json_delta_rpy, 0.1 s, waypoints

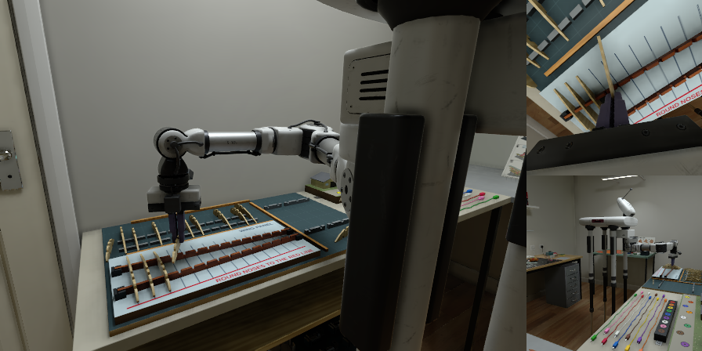R 628 205 90, 0 0 -100, -39 -92 0, 3. Base. Camera -5 346 388, 84 -49 -24, -51 -86 0

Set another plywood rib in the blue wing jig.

{"arm": {"position": {"x": -31.6, "y": 18.7, "z": -7.6}, "rotation": {"roll": 0.0, "pitch": 0.3, "yaw": 22.0}, "grip": 0.00}, "base": {"forward": -0.3, "left": 0.0, "turn_left": 0.0}}
